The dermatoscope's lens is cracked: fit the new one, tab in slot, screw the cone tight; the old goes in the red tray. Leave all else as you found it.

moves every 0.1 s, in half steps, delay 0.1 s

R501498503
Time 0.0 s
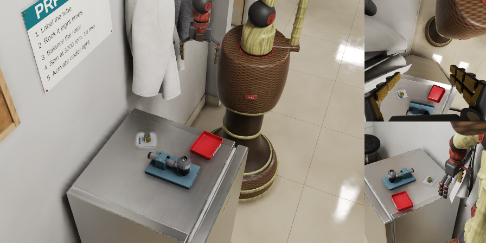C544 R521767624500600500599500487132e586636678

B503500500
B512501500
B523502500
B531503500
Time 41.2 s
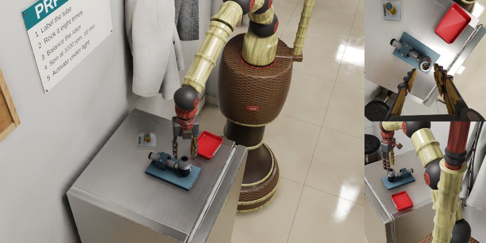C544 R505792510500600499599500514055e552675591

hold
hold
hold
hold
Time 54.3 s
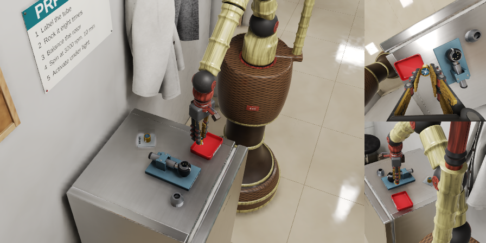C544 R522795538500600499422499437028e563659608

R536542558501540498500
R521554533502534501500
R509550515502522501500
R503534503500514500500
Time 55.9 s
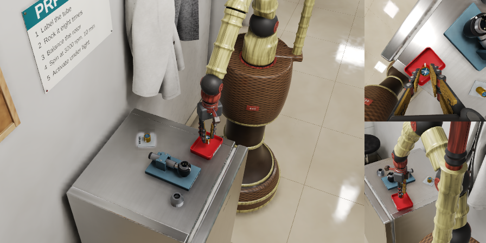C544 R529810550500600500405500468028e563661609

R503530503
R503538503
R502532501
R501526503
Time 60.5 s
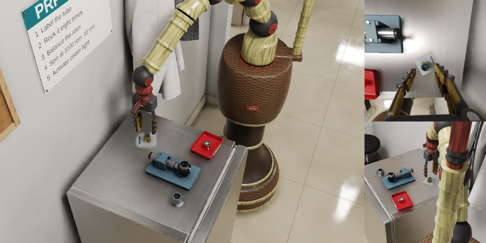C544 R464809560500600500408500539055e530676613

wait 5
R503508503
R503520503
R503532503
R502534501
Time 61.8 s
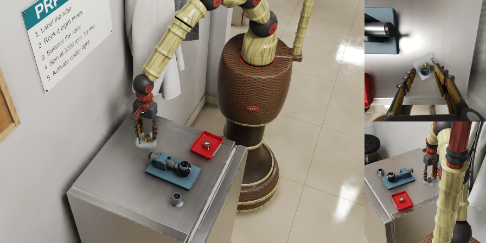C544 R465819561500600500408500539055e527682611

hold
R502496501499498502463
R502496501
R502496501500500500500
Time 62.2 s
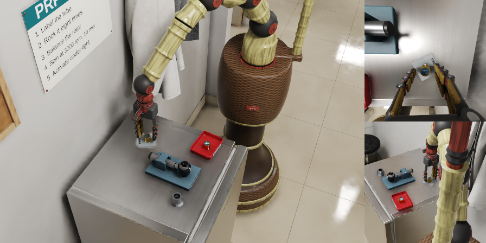C544 R465820561499600500408500539055e527682611

hold
hold
hold
hold
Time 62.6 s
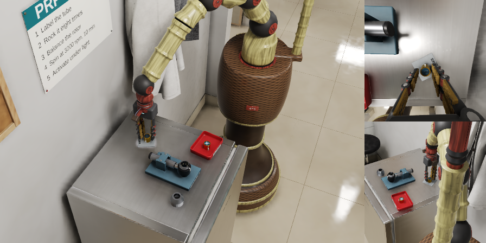C544 R465820561500600500408500539034e527682611

hold
hold
hold
hold
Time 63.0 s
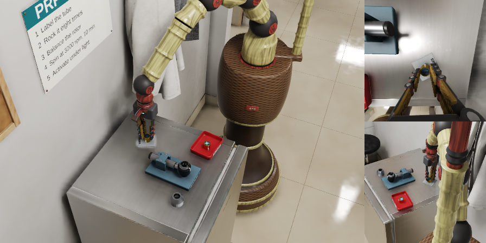C544 R465820561500600500408500539028e527682611

hold
R503476503500496500500
R503452503500490500500
R502422501500484500500
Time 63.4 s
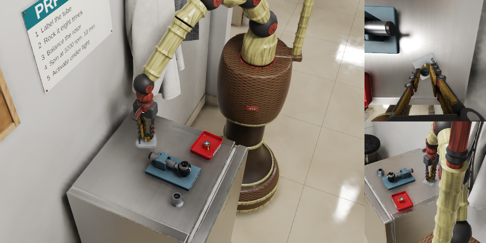C544 R465817561500600500407500537027e528681611

R504406500500476500500
R515398485500466500500
R531404467501454498500
R551434441501444498500
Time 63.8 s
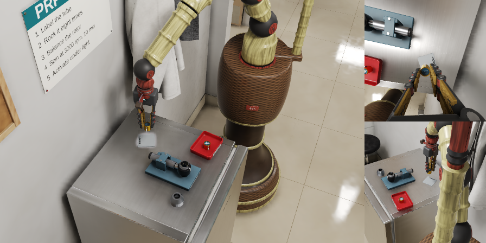C544 R467798559499600500401499517027e534671615

R565464423500438500500
R573488413500436500500
R574494412498436499500
R574496416499436497500
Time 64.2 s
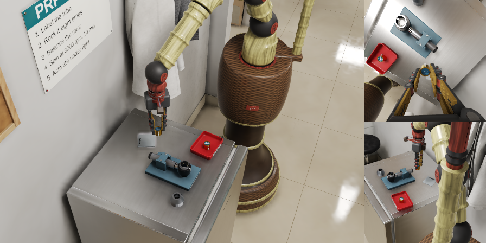C544 R478792544499600500403499477027e541668609

R573496418498436499500
R572496415498436499500
R574498416498438499500
R566500424498444499500
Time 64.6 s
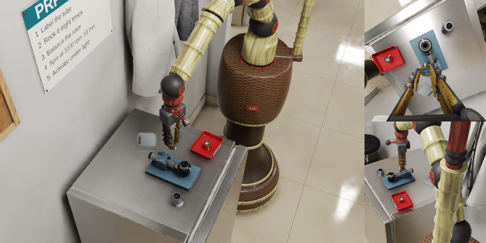C544 R495791523500600500428500430027e548671600

R557504437498450499500
R536514461498464499500
R515520485498480499500
R504514500498492499500
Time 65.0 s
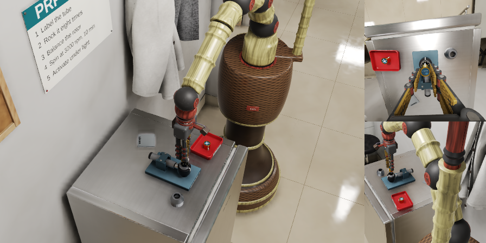C544 R505793511500600500453500412027e552675592

R501502503
hold
hold
hold
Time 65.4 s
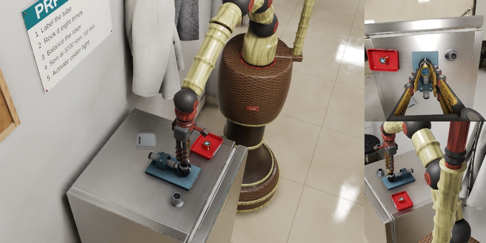C544 R505796511500600499456500410027e552676591

hold
hold
R504504502
R504512502
R504516502
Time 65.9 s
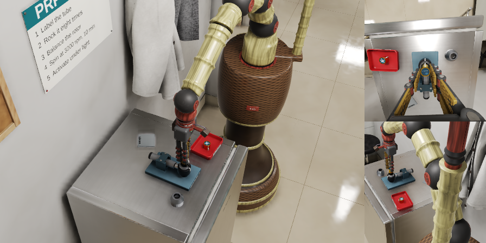C544 R505796511500600500456500410027e552677591

R502514501
R503512503
R503512503
R504514502
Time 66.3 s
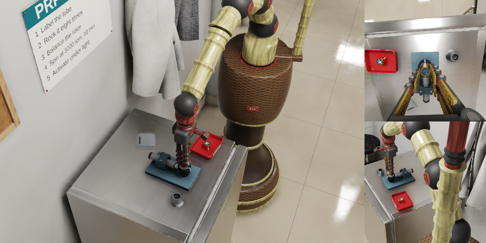C544 R505800511500600500456500410027e551678590

R504518502
hold
R504498502500500500500
hold
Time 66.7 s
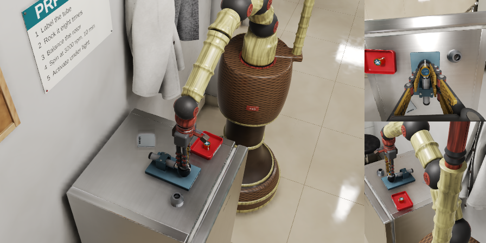C544 R505803511500600500456500410028e551680589

hold
R504496502500500500520
hold
hold
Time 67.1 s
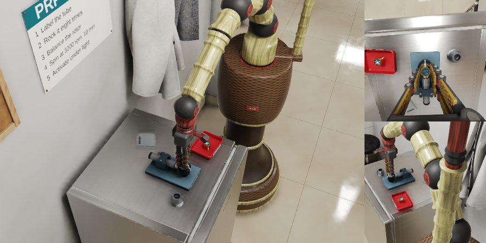C544 R505803511500600500456500410028e551680589

hold
hold
hold
hold
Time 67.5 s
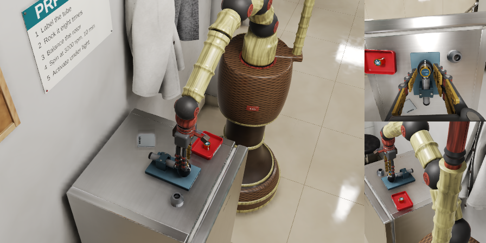C544 R505803511500600500456500410048e551680589

hold
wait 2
R504476502500500500503
R503458499500494500507
R497456481500468500500
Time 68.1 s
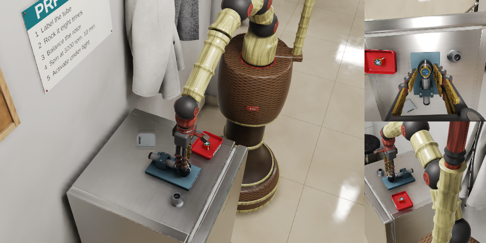C544 R505802511500600500456500410048e551679589

R493470465500436500512
R488486450500414500500
R488498445500406500512
R488504445498404499500
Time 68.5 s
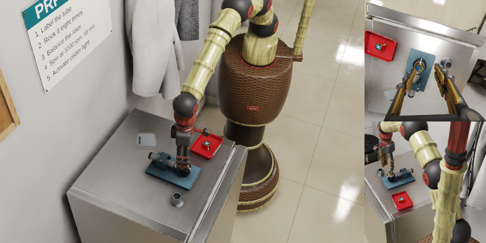C544 R504796504500600500496500400059e551682587

R488502445498402499504
R490502446498402499500
R490504446498402499504
R490512450497402501500
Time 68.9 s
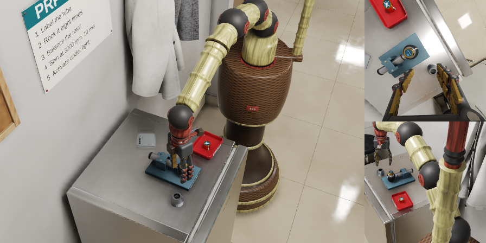C544 R500797491501600500563500422068e548693579

R492520458497402501500
R496534472499408502500
R498542484499418502500
R500540496497438501500
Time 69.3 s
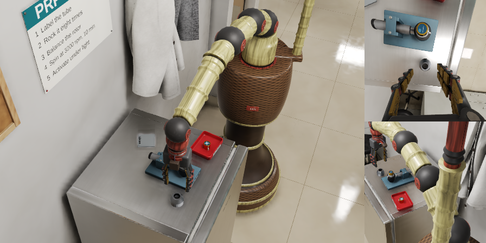C544 R498801482501600500597500475071e546707572

R502528501498458499500
R502514505498478499500
hold
R503496503
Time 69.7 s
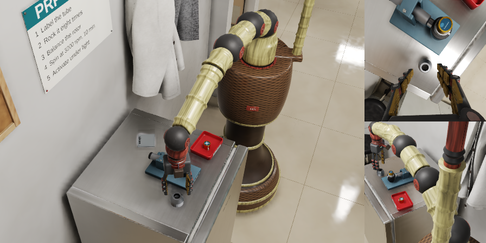C544 R498810481501600500599499517071e545712571

hold
hold
hold
hold
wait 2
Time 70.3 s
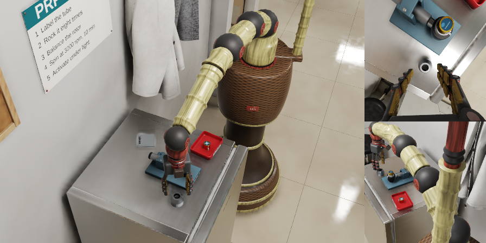C544 R498810481500600500599500517071e546712571

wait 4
R503510503
R503524503
R505534504
R503534503
R503532503
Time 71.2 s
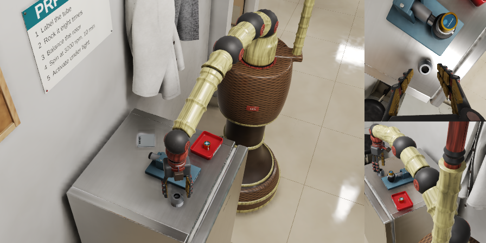C544 R498815481501600500599499517071e545715570

R503530503
R503526503
R503522503
R503510503
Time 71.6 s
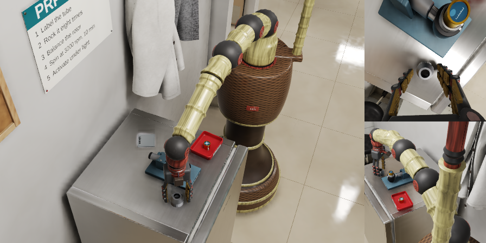C544 R498822481501600500599499517071e545719570

R503500503
hold
R503496503499500502469
hold
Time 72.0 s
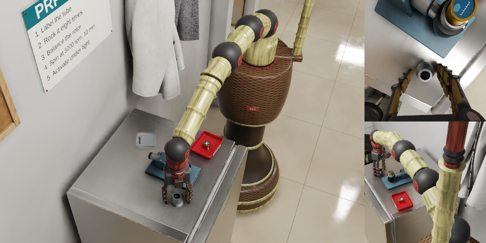C544 R498824481500600500599500517071e545720569

hold
hold
hold
hold
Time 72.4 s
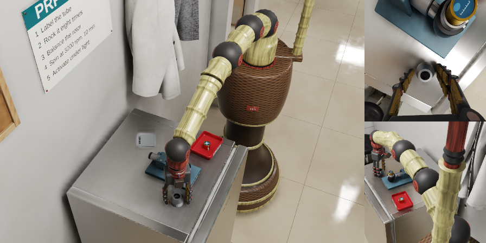C544 R498824481500600500599500517063e545720569

hold
hold
hold
hold
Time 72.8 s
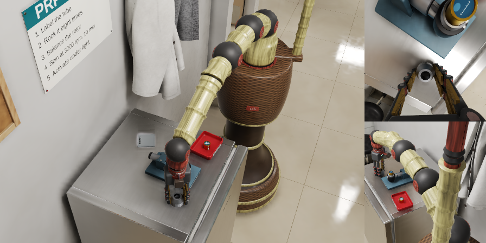C544 R498824481500600500599500517050e545720569

hold
hold
R503478503500484500500
R503458503500464500500
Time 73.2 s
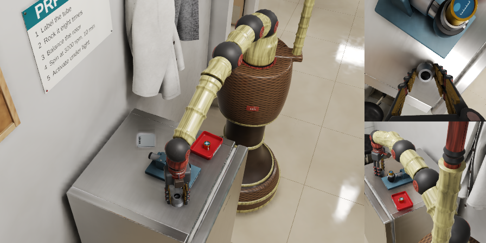C544 R498824481500600500598500518050e545720569

R501432503500444500500
R503416503500426500500
R504406506500414500500
R505406509500408500500
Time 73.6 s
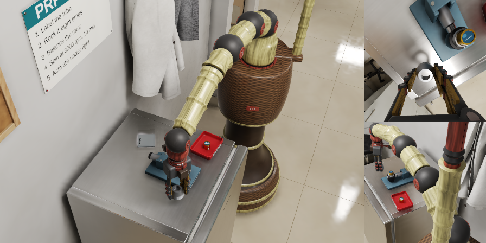C544 R498810481500600499580500560050e546712571

R508422523500406500500
R510442539500404500500
R514464560500404500500
R517478574502406501500
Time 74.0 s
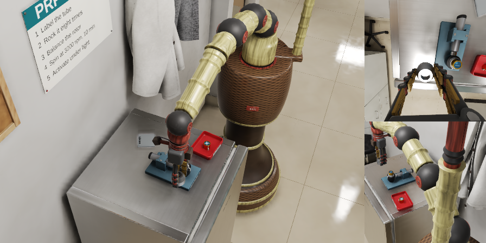C544 R499796486500600499522501598050e547699576

R520488582503406499500
R523492581503406499500
R520496576501412498500
R517500568500424500500
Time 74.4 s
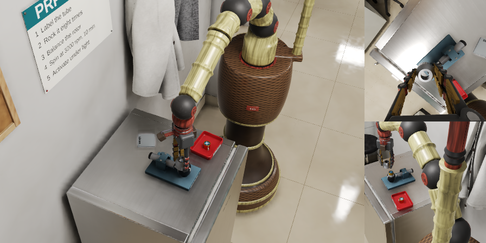C544 R503794503500600500454500589050e551683586

R511508546500450500500
R508516523502476501500
R504514506503492499500
R504504502
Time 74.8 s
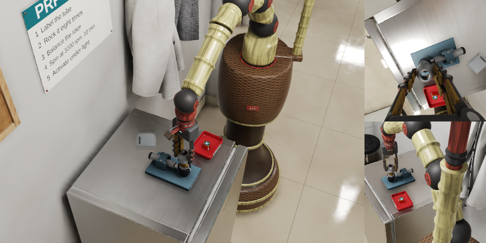C544 R505797511500600500429500570050e552677591

R503496503500500500500
hold
R503494503
hold
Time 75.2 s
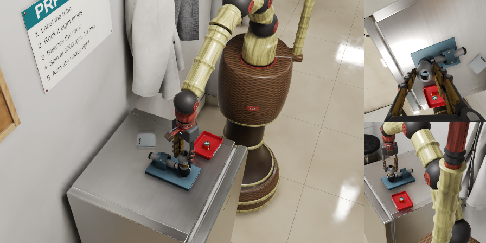C544 R505797511500600500429500570050e552677591

hold
R501496498
hold
hold
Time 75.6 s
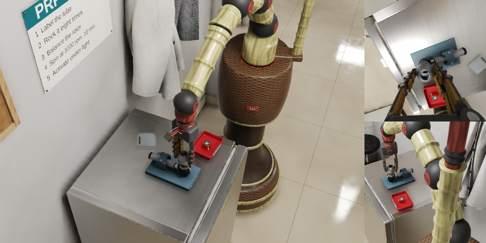C544 R505797511500600500429500570050e552677591

R503496503
hold
R503500503
R502508501
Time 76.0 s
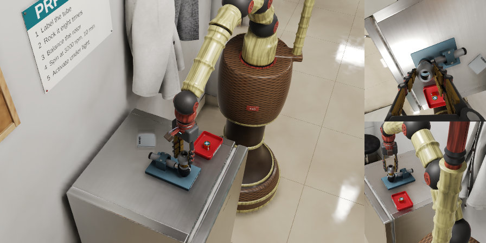C544 R505797511500600500429500570050e552677591

R502516501
R504516502
R504514502
R503512503
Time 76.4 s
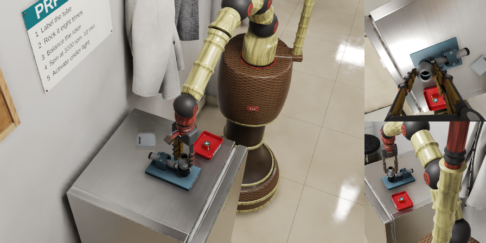C544 R505801511500600500429500570050e551679590

R501512503
R501510503
R502506501
R504502502
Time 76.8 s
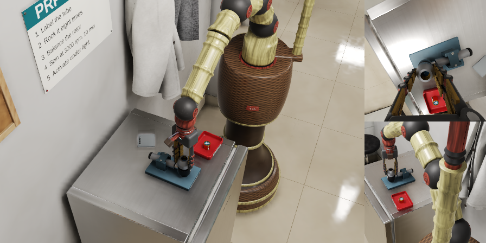C544 R505804511500600500429500570050e551681589

hold
hold
R501498503499546502500
R501498503499592502500
R501498503500610500500
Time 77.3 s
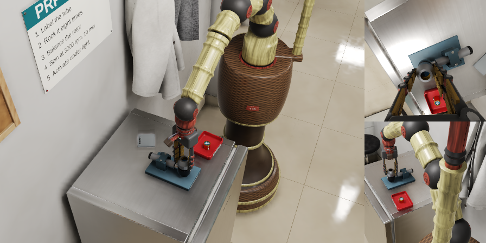C544 R505805511500600500438500579050e551681589

R501498503500610500500
R503498503500612500500
R503498503502612501500
R503498503502612501500
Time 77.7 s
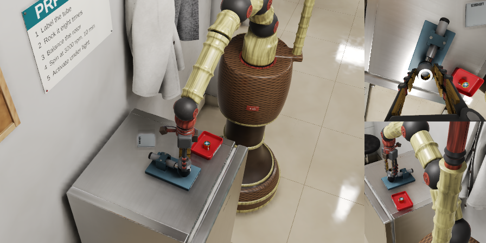C544 R505805511500600500516500599050e551681589

R503498503502610501500
R503498503502610501500
R503498503500612500500
R503496503500612500500
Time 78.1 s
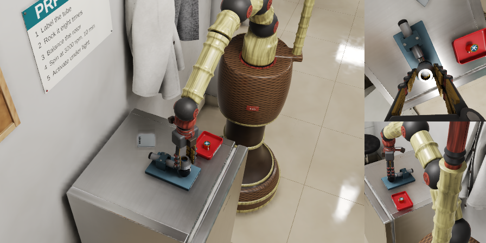C544 R505805511500600500583500556050e551681589

R503496503500612500500
R504496502500612500500
R504496502500612500500
R504496502500612500500
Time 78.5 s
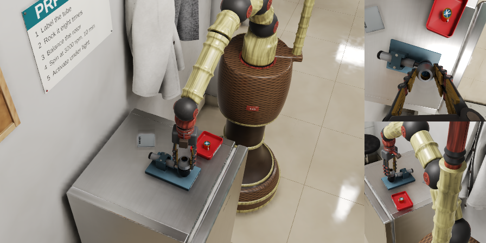C544 R505805511500600500597500476050e551681589

R504496502500612500500
R504496502500610500500
R504496502500610500500
R504496502502612501500
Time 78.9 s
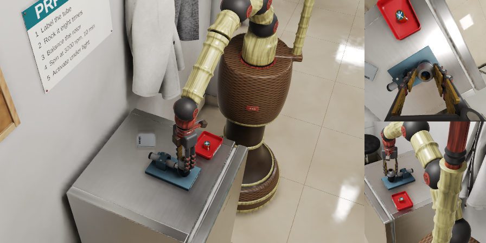C544 R505805511500600500557500418050e551681589

R504496502502612501500
R504496502500612500500
R504496502500612500500
R502496501500612500500
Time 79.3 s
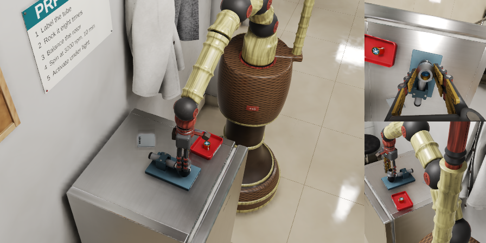C544 R505805511500600500468500405050e551681589

R502496501500612500500
R502496501500612500500
R502496501501610498500
R502496501500610500500
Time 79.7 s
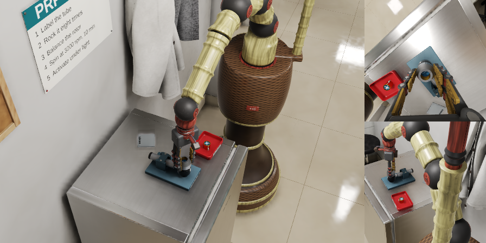C544 R505805511500600499409500460050e551681589

R502496501500604500511
R502496501501566498500
R502496501501524498500
R502496501500504500500
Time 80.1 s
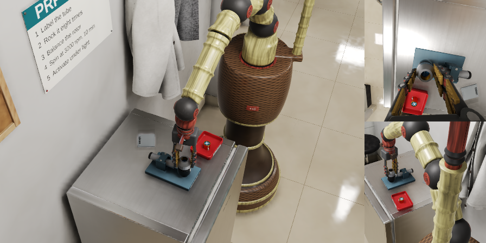C544 R505805511500600500404500527050e551681589

hold
hold
R503496503
hold
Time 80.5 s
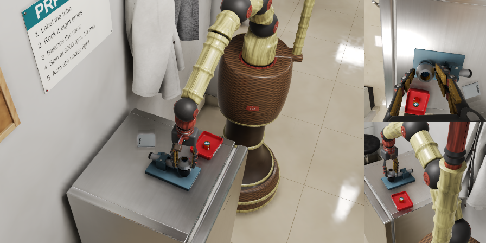C544 R505805510500600500404500529061e551681589

hold
hold
R502496501500454500500
R502496501500408500500
R503496503500390500500
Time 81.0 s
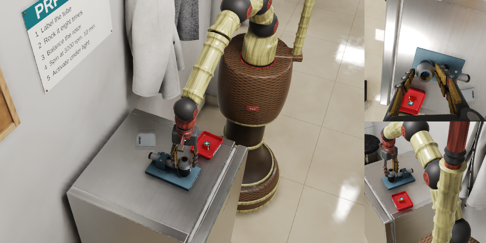C544 R505805510500600500400500506061e551681589

R503496503500388500500
R503496503498388499500
R502496501498388499500
R501496503500390500500
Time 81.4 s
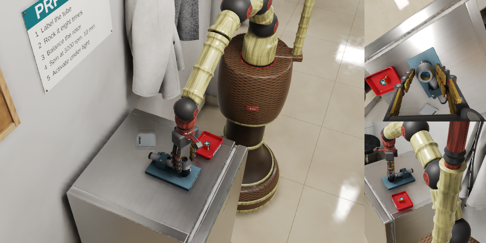C544 R505805511500600500428500431061e551681589

R501496503500390500500
R504496502500388500500
R504496502500388500500
R503496503500388500500
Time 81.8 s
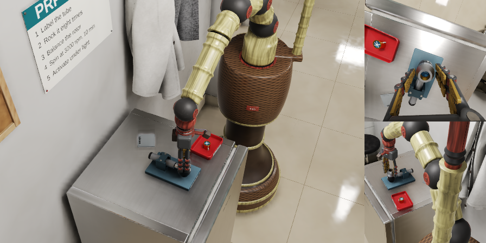C544 R505805511500600500502500400061e551681589

R501496503500390500500
R501496503500390500500
R502496501500388500500
R502496501500388500500
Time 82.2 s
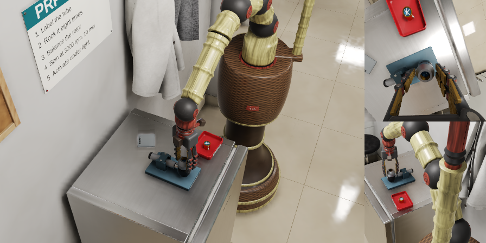C544 R505805511500600500575500434061e551681589

R504496502500388500500
R503496503500390500500
R503496503498390499500
R501496503498388499500
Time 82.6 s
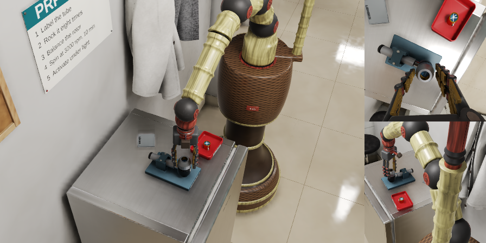C544 R505805511500600500599500510061e551681589

R501496503500388500500
R502496501500388500500
R502496501500390500500
R502496501500390500500
